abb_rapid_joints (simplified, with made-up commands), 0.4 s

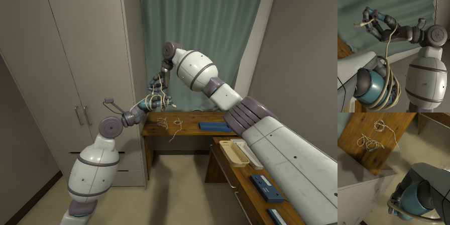R joints 109 10 -53 59 74 -92 131, 904 113 641, 17 87 -46, 30 -49 -82, 0, tips 20 52 153, 28 63 155, 6 59 154. L joints 50 16 -10 120 71 -50 79, 659 3 626, -9 -97 25, -100 9 0, 0, tips 14 -50 153, 30 -61 154, 6 -63 155. Torso joints 519. Base. Head 0 23. Camera 180 -1 769, 92 0 -39, 0 -100 0
T_ROB_R: MoveAbsJ [108.9,9.7,-53.0,59.4,74.0,-92.1,131.3], v10, fine, tool0;
T_ROB_R: g_MoveTo 0.0;
T_ROB_R: Set_thumb [19.9,51.7,153.3];
T_ROB_R: Set_index [28.5,63.2,155.0];
T_ROB_R: Set_middle [6.1,59.4,153.6];
T_ROB_L: MoveAbsJ [49.6,16.1,-9.5,120.5,71.2,-49.6,79.2], v10, fine, tool0;
T_ROB_L: g_MoveTo 0.0;
T_ROB_L: Set_thumb [14.1,-50.0,153.4];
T_ROB_L: Set_index [29.8,-60.6,154.2];
T_ROB_L: Set_middle [6.2,-63.3,154.5];
Set_torso [519.4];
Set_base [0.0,0.0,0.0];
Set_head [-0.1,22.8];

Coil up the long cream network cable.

T_ROB_R: MoveAbsJ [108.9,9.7,-53.0,59.4,74.0,-92.3,131.3], v10, fine, tool0;
T_ROB_R: g_MoveTo 0.4;
T_ROB_R: Set_thumb [24.1,74.0,145.1];
T_ROB_R: Set_index [28.3,45.7,148.3];
T_ROB_R: Set_middle [6.6,53.6,150.5];
T_ROB_L: MoveAbsJ [49.6,16.2,-9.5,120.6,71.1,-49.7,79.4], v10, fine, tool0;
T_ROB_L: Set_thumb [24.5,-82.1,140.3];
T_ROB_L: Set_index [28.5,-41.3,145.0];
T_ROB_L: Set_middle [6.9,-53.1,149.5];
Set_base [-0.1,0.0,0.0];
